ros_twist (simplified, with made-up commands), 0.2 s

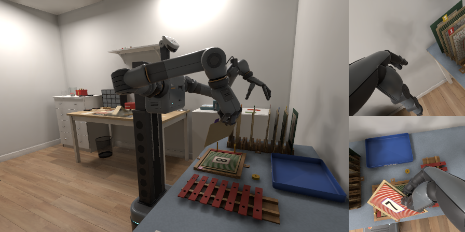R 525 -394 211, -30 61 -73, 69 -39 -61, 0, tips 17 39 123, 24 54 125, 6 54 124, -13 42 57. L 598 154 233, 0 0 -100, -100 0 0, 96, tips 17 13 122, 29 -106 123, 6 -107 125, -18 -107 121. Base. Camera 655 -1051 348, -46 87 -19, 89 46 -3

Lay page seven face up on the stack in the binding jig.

right_twist: {linear: {x: -0.026, y: -0.087, z: -0.072}, angular: {x: 0.39, y: 0.40, z: -0.46}}
right_gripper: {position: 0.000}
right_thumb: {thumb_x: 0.000, thumb_y: 0.000, thumb_z: 0.000}
right_index: {index_x: 0.000, index_y: 0.000, index_z: 0.000}
right_middle: {middle_x: 0.000, middle_y: 0.000, middle_z: 0.000}
right_ring: {ring_x: 0.000, ring_y: 0.000, ring_z: 0.000}
left_twist: {linear: {x: 0.000, y: 0.000, z: 0.000}, angular: {x: 0.00, y: 0.00, z: 0.00}}
left_gripper: {position: 0.096}
left_thumb: {thumb_x: 0.000, thumb_y: 0.000, thumb_z: 0.000}
left_index: {index_x: 0.000, index_y: 0.000, index_z: 0.000}
left_middle: {middle_x: 0.000, middle_y: 0.000, middle_z: 0.000}
left_ring: {ring_x: 0.000, ring_y: 0.000, ring_z: 0.000}
cmd_vel: {linear: {x: 0.000, y: 0.000}, angular: {z: 0.00}}
